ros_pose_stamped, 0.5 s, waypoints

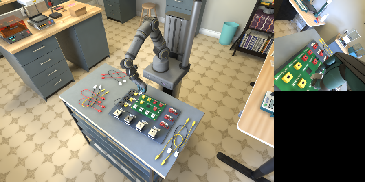R 446 101 965, 7 0 -100, -3 100 0, 6, tips 10 26 105, 14 52 106, 6 38 54. Base. Camera 1009 553 1758, -51 -45 -73, -62 78 -5
pose: {position: {x: 0.4455, y: 0.1007, z: 0.9651}, orientation: {x: -0.015, y: 0.999, z: 0.000, w: 0.036}}
gripper: {position: 0.0063}
thumb: {thumb_x: 0.0101, thumb_y: 0.0258, thumb_z: 0.1045}
index: {index_x: 0.0136, index_y: 0.0520, index_z: 0.1058}
middle: {middle_x: 0.0058, middle_y: 0.0375, middle_z: 0.0544}
base: {forward: 0.0000, left: 0.0000, turn_left: 0.000}

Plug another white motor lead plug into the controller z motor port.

pose: {position: {x: 0.3878, y: 0.1061, z: 0.9522}, orientation: {x: 0.025, y: 0.969, z: 0.005, w: -0.246}}
gripper: {position: 0.0000}
thumb: {thumb_x: 0.0112, thumb_y: 0.0336, thumb_z: 0.1027}
index: {index_x: 0.0145, index_y: 0.0438, index_z: 0.1035}
middle: {middle_x: 0.0058, middle_y: 0.0376, middle_z: 0.0537}
base: {forward: 0.0000, left: 0.0001, turn_left: 0.000}
